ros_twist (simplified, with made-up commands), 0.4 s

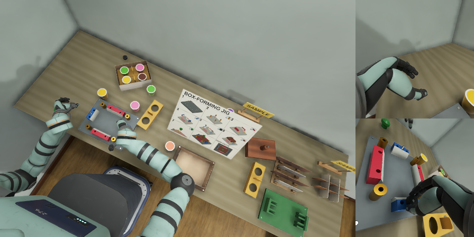R 422 69 62, -1 0 -100, 66 75 -1, 19, tips 9 23 104, 18 54 105, 4 56 105. L 421 343 116, 63 0 -78, 1 -100 1, 39, tips 12 -13 104, 17 -65 105, 4 -65 105. Base. Camera 300 -187 964, 32 4 -95, 43 -90 11

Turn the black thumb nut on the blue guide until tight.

right_twist: {linear: {x: 0.001, y: 0.001, z: 0.000}, angular: {x: 0.01, y: -0.01, z: -0.88}}
right_gripper: {position: 0.004}
right_thumb: {thumb_x: 0.004, thumb_y: 0.004, thumb_z: -0.003}
right_index: {index_x: 0.000, index_y: -0.002, index_z: -0.002}
right_middle: {middle_x: 0.000, middle_y: -0.004, middle_z: -0.002}
left_twist: {linear: {x: 0.000, y: 0.001, z: 0.000}, angular: {x: 0.00, y: 0.00, z: 0.00}}
left_gripper: {position: 0.039}
left_thumb: {thumb_x: 0.000, thumb_y: 0.000, thumb_z: 0.000}
left_index: {index_x: 0.000, index_y: 0.000, index_z: 0.000}
left_middle: {middle_x: 0.000, middle_y: 0.000, middle_z: 0.000}
cmd_vel: {linear: {x: 0.000, y: 0.000}, angular: {z: 0.000}}
